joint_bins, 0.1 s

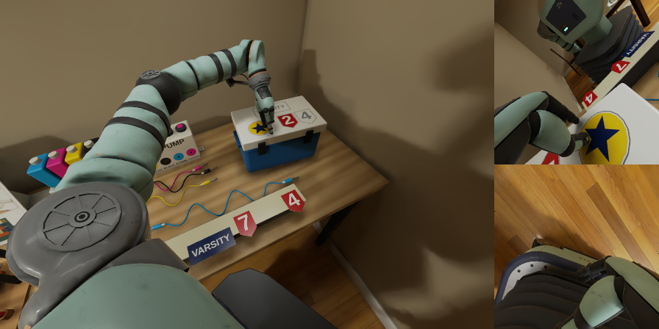R joints -13 6 3 35 87 -40 51, 57 -210 404, 35 82 -45, -28 -37 -89, 81, tips 13 -10 103, 18 89 104, 3 90 105. L joints 82 63 -70 61 -88 124 34, 515 289 982, -8 -11 -99, 51 85 -13, 6, tips 13 -35 103, 10 -70 108, 6 -37 54. Torso joints 228. Base. Head 36 44. Camera 131 49 1347, 48 42 -77, 58 -81 -8

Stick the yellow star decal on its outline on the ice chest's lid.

128 128 128 128 128 128 128 255 128 128 128 128 128 128 128 128 128 129 129 128 129 128 129 129 29 128 128 128 128 127 128 128 128 128 128 128 128 128 128 128
